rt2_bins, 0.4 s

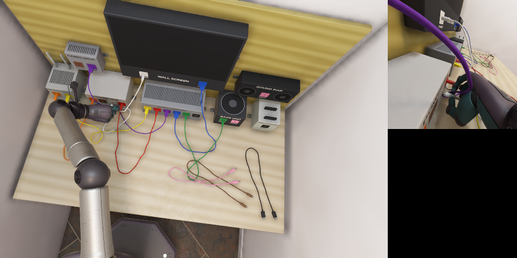R 730 155 50, 41 -18 -89, -4 -98 18, 0, tips 18 36 106, 20 56 108, 6 46 63, -11 43 56, -23 42 51. Base. Camera 309 -151 1158, 33 -6 -94, 11 -99 11

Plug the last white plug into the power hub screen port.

0 132 128 128 128 128 124 255 128 128 128 128 128 128 128 128 128 128 128 128 128 128 128 128 128 128
